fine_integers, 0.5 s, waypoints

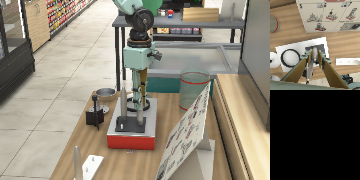R 365 -685 174, 0 0 -100, -94 34 0, 26. Camera -834 -767 774, 91 8 -41, 8 -100 -1
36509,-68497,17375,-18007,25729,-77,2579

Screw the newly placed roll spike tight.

36497,-68488,17355,-6166,30782,-69,10
